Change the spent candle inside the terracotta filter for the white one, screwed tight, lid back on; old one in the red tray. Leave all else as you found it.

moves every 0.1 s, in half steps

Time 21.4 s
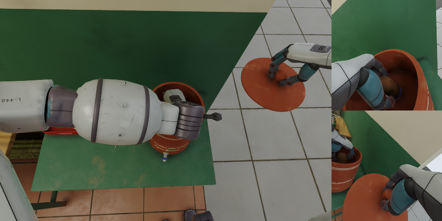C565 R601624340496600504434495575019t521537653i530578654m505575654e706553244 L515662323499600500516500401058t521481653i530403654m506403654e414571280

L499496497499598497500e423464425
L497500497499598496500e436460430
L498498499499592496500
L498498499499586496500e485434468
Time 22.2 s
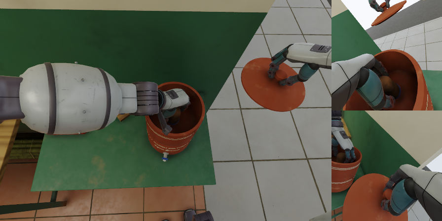C565 R601624340496600504434495575019t521537653i529578654m505575654e706553244 L515662322500600500423500436058t521481653i530403654m506403654e405550266

L498500499498522499500
L500500500500520500500e539440515
L501500498500520500500e547440517
L500498500500522500500e538448512
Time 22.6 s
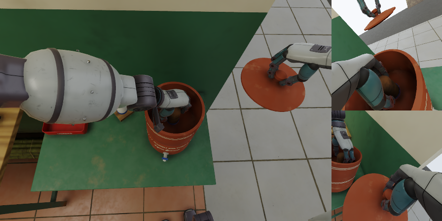C565 R601624340497600504434495575019t521537653i530578654m505575654e706553244 L515662322500600500414500449058t521481653i530403654m506403654e413538269

L499496502500522500500e520482509
L500502500498526499500
L498500499500534500500
L495502496500538500500
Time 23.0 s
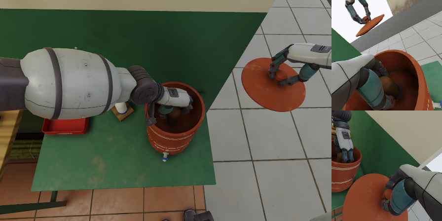C565 R601624340496600504434495575019t521537653i530578654m505575654e706553244 L515662323499600500405500469058t521481653i530403654m506403654e409545268

L497500497498538499500
L501498498499538497500
L504500501500550500500e494574511
L502500501500568500500e511570524
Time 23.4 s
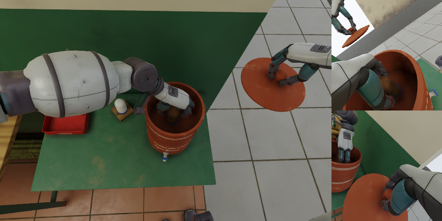C565 R601624340497600504434495575019t521537653i530578654m505575654e706553244 L515661322500600500400500505058t521481653i530403654m506403654e403564268

L500502500500582500500
L499502502500590500500e550548554
L502502501499596502500
L503500499499598502500e578516566
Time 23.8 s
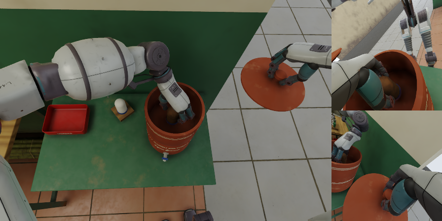C565 R601624340497600504434495575019t521537653i530578654m505575654e706553244 L515662323501600501426500567058t521481653i530403654m506403654e411575278

L503500499499600504500e584504566
L502498501501600504500e587496563
L502502501501600504500e585492556
L500500500501598504500e587470550
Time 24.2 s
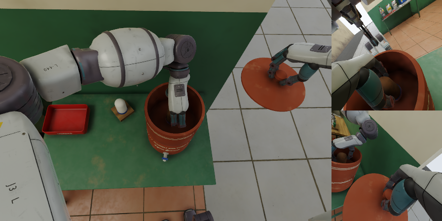C565 R601624340497600504434495575019t521537653i530578654m505575654e706553244 L515662322502600500492500600058t521481653i530403654m506403654e428576290

L500500500501594504500e579464542
L502498501501582503500
L500500500501562503500e542482520
L498500499503534505500
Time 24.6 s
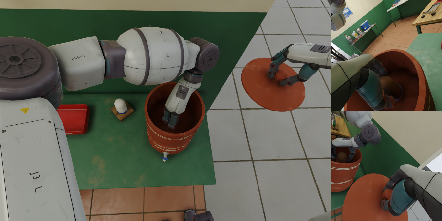C565 R601624340497600504434495575019t521537653i530578654m505575654e706553244 L515661322501600499544500590058t521481653i530403654m506403654e440571296

hold
hold
hold
Lt500498500i500502500m500502500
Lt500495500i500505500m500505500
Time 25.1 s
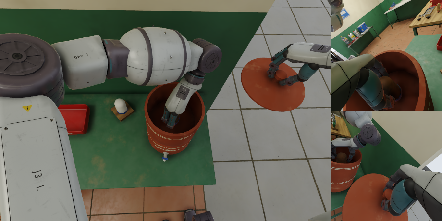C565 R601624340496600504434495575019t521537653i530578654m505575654e706553244 L515662322500600500546500589056t521481653i530404654m506404654e441570297

hold
Lt500496500i500505500m500505500
Lt500501500i500505500m500505500
Lm500505500
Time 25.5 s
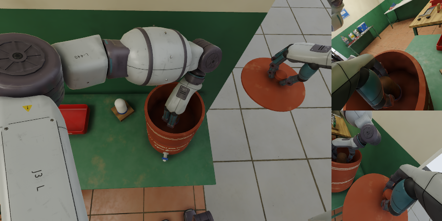C565 R601624340496600504434495575019t521537653i530578654m505575654e706553244 L515662322499600500546500589048t521478653i530409655m506411654e441570297

Li500499500m500505500
Lm500505500
Lt501492499i500505499m500502499
Lt501479497i499514498m500505498
Lt502469493i499520495m500509496
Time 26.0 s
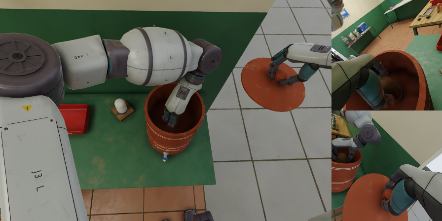C565 R601624340496600504434495575019t521537653i530578654m505575654e706553244 L515662322499600500546500589044t521476653i530411654m506413654e441570297

Lt503469492i499520495m500510496
L500500500501494498500t503468492i500522494m501512496
L500498500501476498500
L500498500500456500500e476508488
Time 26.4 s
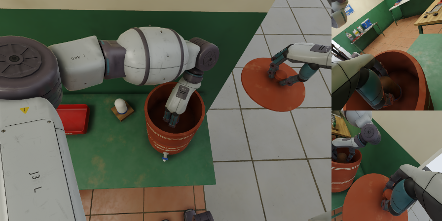C565 R601624340496600504434495575019t521537653i530578654m505575654e706553244 L515662323500600500535500594043t521476653i531411654m506413654e440571296

L500500500500436500500i499521495
L500500500500420500500e448510473
L498500499501410498500
L498500499501404498500e424508455
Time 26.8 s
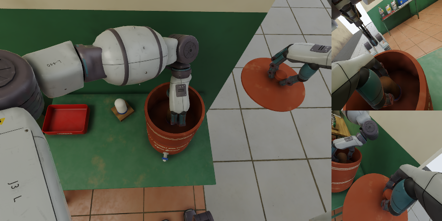C565 R601624340496600504434495575019t521537653i530578654m505575654e706553244 L515662323499600500474500597043t521476653i531411654m506414654e430573291

L498500499501400498500e420500448
L498500499501400498500e416494440
L496500499501400498500e419490437
L496500499501400498500e424478434
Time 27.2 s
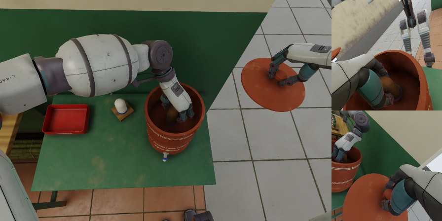C565 R601624340496600504434495575019t521537653i530578654m505575654e706553244 L515661323499600499415499553043t520476653i531411654m506413654e414572280

L496500499503400499500e438460438
L496500499503406499500e450442445
L496500499503420499500
L496500499503434499500e500414479
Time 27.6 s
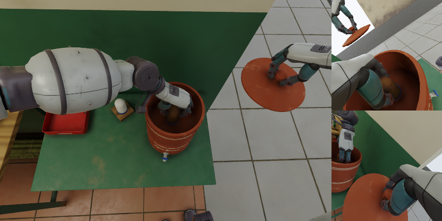C565 R601624340496600504434495575019t521537653i530578654m505575654e706553244 L515661323500600499400499491043t521476653i531411654m506413654e405560269

L497500497503442499500
L497500497502458501500e541402504
L497500497500478500500e537432508
L497500497500488500500
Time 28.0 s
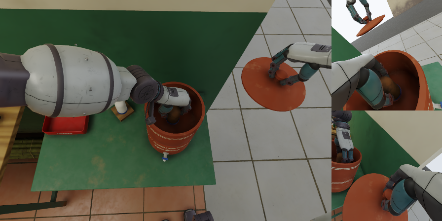C565 R601624340496600504434495575019t521537653i530578654m505574654e706552244 L515661323501600499406500465043t520476653i531411655m506413654e411542269

L497500497502490501500t505468492m500511497
L499500497501490503500
L499500497499490502500e541446509
L498500499501488503500e549450511
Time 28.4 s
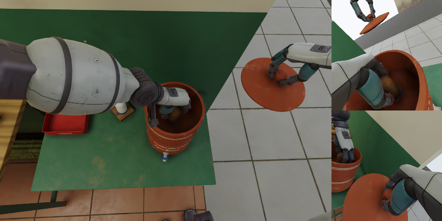C565 R601624340497600504434495575019t521537653i530578654m505574654e706553244 L515661323500600500410500457043t521475653i531411655m506414654e418532271

L498500499502488501500
L497500497500490500500t504471493i499520495e563440514
L499502491496492501500t503470493i499521495e525478506
L499502491497490503500t504469492i499522494e485508495
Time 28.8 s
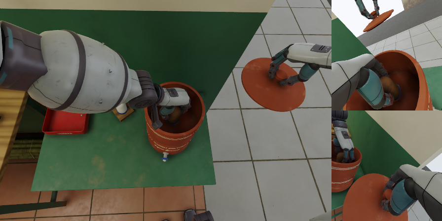C565 R601624340496600504434495575019t521537653i530578654m505574654e706553244 L516661323500600499413500451043t520475653i530411655m505413654e428523273

L497500495501488503500e467526492
Rt500514497i499489497 L499500497502486501500
L499500497502486501500
L497500497500488500500
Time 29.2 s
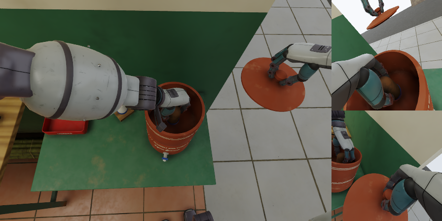C565 R601624340496600504434495575019t521537653i529578654m505575654e706553244 L515661323500600500418500443043t521475653i530411655m505414654e419530271

L499500497500490500500
L499500497500490500500
L499500496499484502500
L499502496499464502500
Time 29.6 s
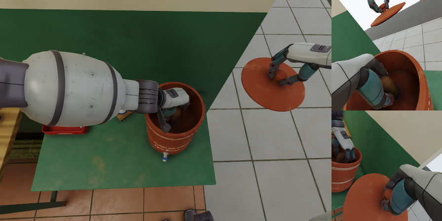C565 R601624340496600504434495575019t520537653i529578654m505575654e706553244 L515661323500600499425499434043t521476653i530411655m505414654e412538269

L497500497500442500500e438608483
L497500497502426501500e465598499
L499500497501414503500e497578522
L499500497501404503500e528560544
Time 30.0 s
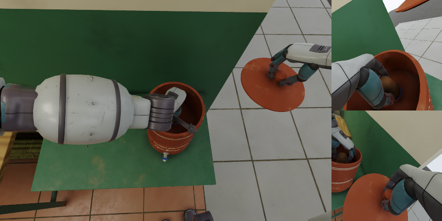C565 R601624340497600504434495575019t520537653i529577654m505575654e706553244 L515661323500600499474499403043t523475653i530411654m505414654e405558269

L501500498502400501500e554544561
L501500498501400503500e570536570
L501500498499402502500e582534572
L501500498499400502500e591518571
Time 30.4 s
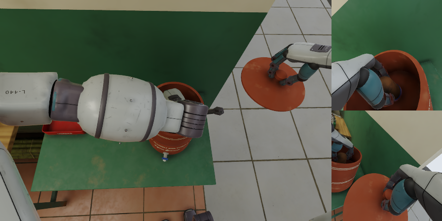C565 R601624340497600504434495575019t520537653i529578654m505575654e706553244 L515661323502600500547499412042t522476653i530411654m505414654e418566282

L501500498499400504500e589522564
L501500498499406504500t502468492e582522551
L501500498499418504500e577488541
L500500500497438503500e560476529
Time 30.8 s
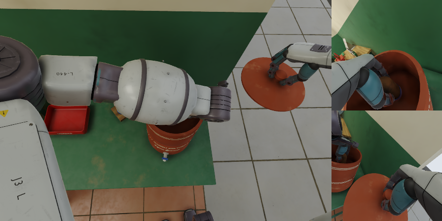C565 R601624340497600504434495575019t520537653i529577654m505575654e706553244 L515661323501600501591500458043t521476653i530411654m505414654e434567293

L500500500497466501500
hold
hold
hold
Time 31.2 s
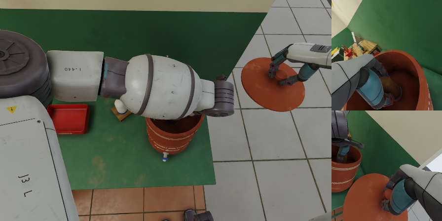C565 R601624340497600504434495575019t520537653i529577654m505575654e706553244 L515661323500600500594500467043t521476653i530411654m505414654e438567295

L500500500499498502500t502479496i499514497m501507498
L500500500499496502500t500495500i500503500m500502500
Lt500501500i500499500m500499500
hold
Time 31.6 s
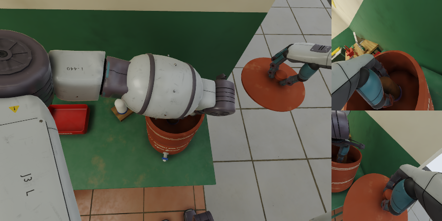C565 R601624340496600504434495575019t520537653i529577654m505575654e706553244 L515661323500600500595500469047t520478653i531410655m505412655e438567295

Lt501500500i500499500m500499500
Lt501500500i500499500m500499500
Rt502515496m501496499 Lt501503500i500496500m500496500
L501500498500504500500t501506500i500492500m500490500
L499500497500522500500t501505500i499493500
L499498497501542498500t500501500i499497500m501495500e477476486
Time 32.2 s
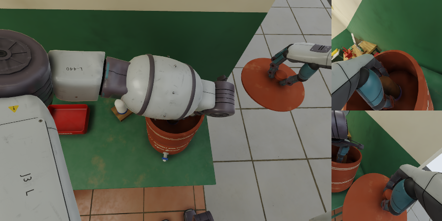C565 R601624340496600504434495575019t521537653i529578654m506575655e706553244 L515661323499600500592500462059t521483653i530403655m505404655e438566294

L499498497501562498500
L499498497500576500500t500498500i500501500e455462469
L498498499500588500500i500501500
L498498499501596498500e425462445
